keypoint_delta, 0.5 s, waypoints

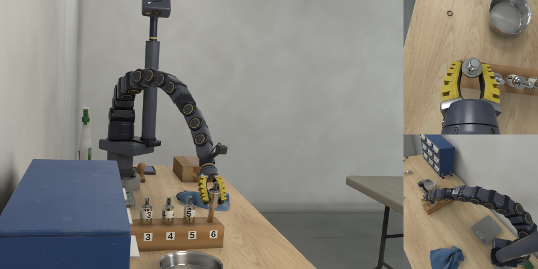R 55 376 1339, 20 77 -61, -94 -2 -33, 29. Camera 510, 1 15 99, 100 -6 0

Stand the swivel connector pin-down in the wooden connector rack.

R494516523485476469531477485
